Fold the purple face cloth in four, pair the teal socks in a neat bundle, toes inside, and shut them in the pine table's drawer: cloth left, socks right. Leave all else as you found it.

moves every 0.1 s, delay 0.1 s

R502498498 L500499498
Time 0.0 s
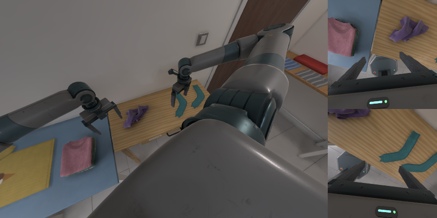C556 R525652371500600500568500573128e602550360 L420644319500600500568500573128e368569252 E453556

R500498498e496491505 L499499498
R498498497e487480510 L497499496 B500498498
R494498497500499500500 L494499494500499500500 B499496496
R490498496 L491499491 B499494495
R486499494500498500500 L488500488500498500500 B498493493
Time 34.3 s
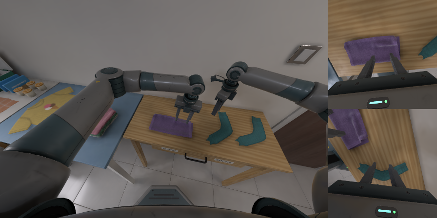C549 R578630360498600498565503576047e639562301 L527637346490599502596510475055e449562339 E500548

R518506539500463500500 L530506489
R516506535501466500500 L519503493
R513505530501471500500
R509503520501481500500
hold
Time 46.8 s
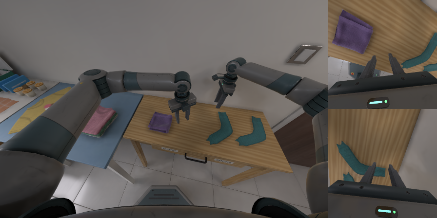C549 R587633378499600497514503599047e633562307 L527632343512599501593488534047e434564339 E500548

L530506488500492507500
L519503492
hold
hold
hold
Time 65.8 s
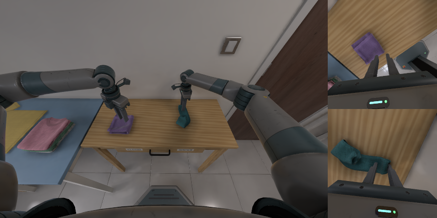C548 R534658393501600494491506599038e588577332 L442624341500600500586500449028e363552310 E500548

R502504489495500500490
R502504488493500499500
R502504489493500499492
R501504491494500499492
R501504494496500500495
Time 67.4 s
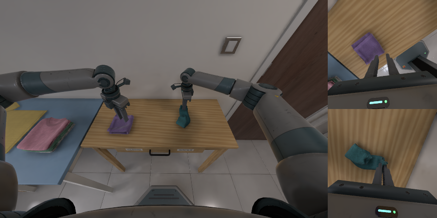C549 R535649384505600502502498600005e598573329 L442624341500600500586500449028e363552309 E500548

R494485457528518495500
R492495455528518495500
R491503456528518496500
R490511460527518496500
R490516466525517496500
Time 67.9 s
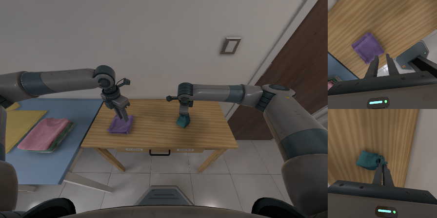C548 R532644368517592536523461589005e604574327 L442625341500600500586500449028e363552310 E500548

R491518474521514497500
R492516481517511497530e469522506
R495508488511507498500e477506507
R496500491e484493509
R496493489e487483510
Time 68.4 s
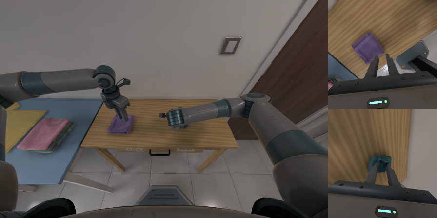C549 R529650358529578556535437570035e593585328 L442625341500600500586500449028e363552310 E500548

R493491483e485480511
R489488476500500500500e478474514
R486486471500501501500e472468516
R488482476499509505500e473464515
R493478484497519509500e481459513
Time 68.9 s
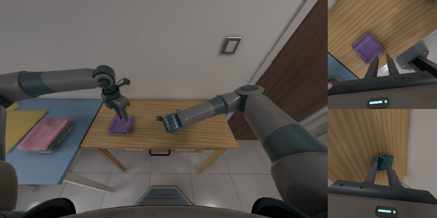C549 R526647352530577557536436568035e586577333 L442625341500600500586500449028e363552310 E500548

R498476492495526512500e490457509
R501475498494530514500e498454506
R504476502495531515500e505453503
R506477505495531516500e514461499
R509479509495531516500e522472496
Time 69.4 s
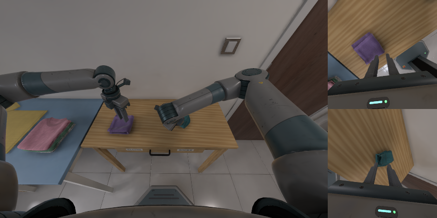C549 R524639349533584543563446555035e581560337 L442625341500600500586500449028e363552310 E500548

R510482512495531516500
R512485515495531516500
R513487516495531515540
R514489517495531515540
R515491517495531515540
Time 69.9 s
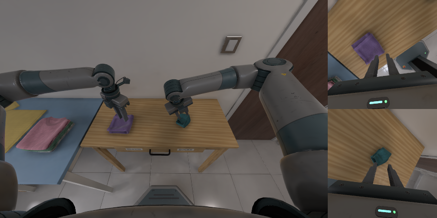C549 R528630353529593524590465525055e591552334 L442623341500600500586500449028e363551309 E500548

R514492518496531515538
R515493518496531515500
R515494518496531515500
R515494518496530515500e526506487
R514494518496530515500
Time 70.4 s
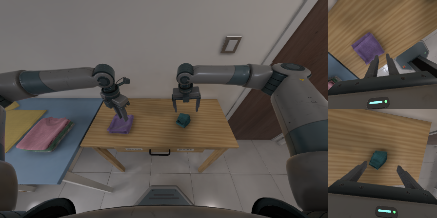C549 R533627361516598508598485486113e603554330 L442623341500600500586500449028e363551309 E500548

R513494517496528514500
R510496512497521511500
hold
hold
hold
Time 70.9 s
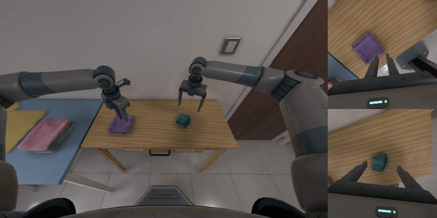C549 R537628367500600500589500454113e611558325 L442625341500600500586500449028e363552310 E500548

hold
hold
R501499499
B497501500
B488506500
B474512499
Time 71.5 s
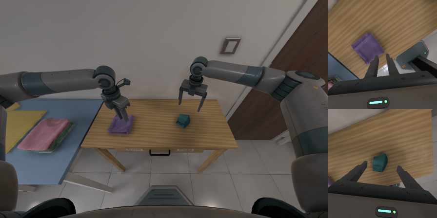C549 R537627367500600500589500454113e612558325 L442625341500600500586500449028e363552309 E500548

B460519499
B450523499
B444526499
B443527498
B446526498
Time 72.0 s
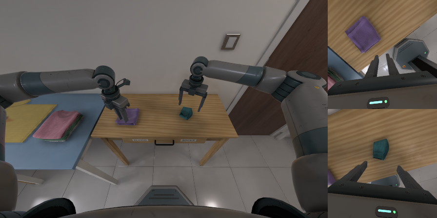C548 R538627366500600500589500454113e612558325 L442625340500600500586500449028e363552309 E500548

B453523499
B462518499
B474512500
B488506500
hold
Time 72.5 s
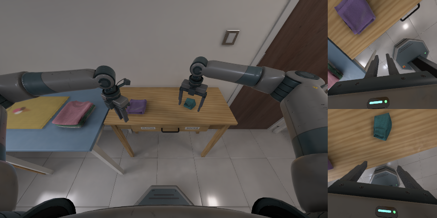C548 R538627368500600500589500454113e612559326 L442625342500600500586500449028e364553311 E500548

hold
hold
hold
hold
hold
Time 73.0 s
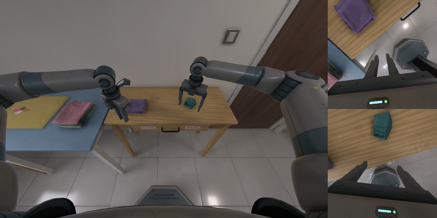C549 R537628367500600500589500454113e612558324 L442625341500600500586500449028e363552309 E500548

hold
hold
hold
R500499499
hold
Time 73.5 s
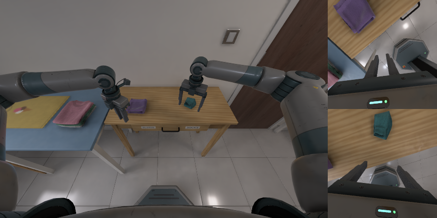C549 R538627367500600500589500454113e612558325 L442625341500600500586500449028e363552309 E500548

hold
hold
R504502510 L512505499502506501500
R509505522 L526511499504512503500
R513509534 L544519499507521504500
